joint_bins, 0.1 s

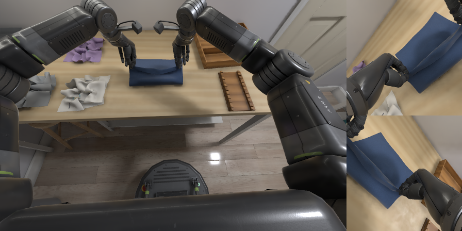R joints 90 18 -72 72 63 -85 39, 618 -59 68, -29 -6 -96, 94 20 -29, 0, tips 16 40 126, 22 53 126, 4 51 127, -13 47 121, -28 49 109. L joints 98 32 -86 77 76 -76 34, 619 161 68, -29 6 -96, -94 20 29, 0, tips 15 -41 123, 21 -55 125, 4 -54 125, -13 -50 122, -27 -52 109. Torso joints 175. Base. Head -3 54. Camera 152 -3 474, 44 -3 -90, -5 -100 1

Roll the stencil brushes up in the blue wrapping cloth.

128 125 127 122 129 127 125 0 128 128 128 128 128 128 128 128 128 128 128 128 128 128 128 127 125 128 123 129 127 125 0 128 128 128 128 128 128 128 128 128 128 128 128 128 128 128 128 128 128 128 128 128
